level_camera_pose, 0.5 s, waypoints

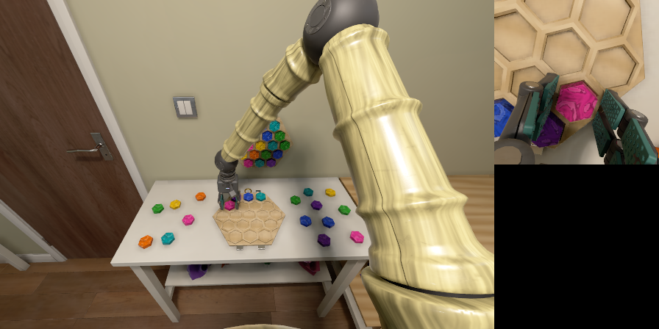R -77 625 565, -1 100 1, -100 -1 -3, 53. Base. Head -13 36. Camera 660, 0 59 81, 100 0 0
R481656391499600501400499497053 B500500500 E500500

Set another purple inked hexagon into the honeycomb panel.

R482650391499600501400499496044
